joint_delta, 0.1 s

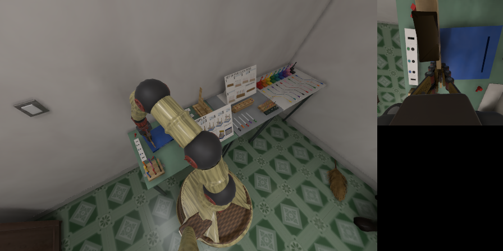R joints -12 28 31 86 1 33 8, 610 122 92, 1 1 -100, 6 -100 -1, 5. Torso joints 249. Camera 38 152 969, 46 -33 -82, -58 -82 0

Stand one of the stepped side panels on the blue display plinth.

R500505502498499494501495
